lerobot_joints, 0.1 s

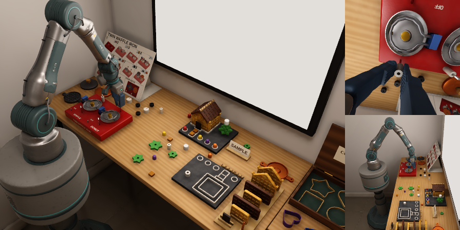R joints -19 33 121 -7 20 25, 496 148 100, 13 0 -99, -1 100 0, 16. Torso joints 271. Base. Camera -216 -1058 1139, 52 57 -63, 74 -67 0
{"j1.pos": -18.9, "j2.pos": 33.0, "j3.pos": 120.6, "j4.pos": -7.3, "j5.pos": 19.6, "j6.pos": 25.2, "grip.pos": 17, "t1.pos": 270.7, "forward.pos": 0.0, "left.pos": 0.0, "turn_left.pos": 0.0}

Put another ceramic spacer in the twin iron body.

{"j1.pos": -19.0, "j2.pos": 33.2, "j3.pos": 120.4, "j4.pos": -7.4, "j5.pos": 19.6, "j6.pos": 25.5, "grip.pos": 8, "t1.pos": 270.7, "forward.pos": 0.0, "left.pos": 0.0, "turn_left.pos": 0.0}
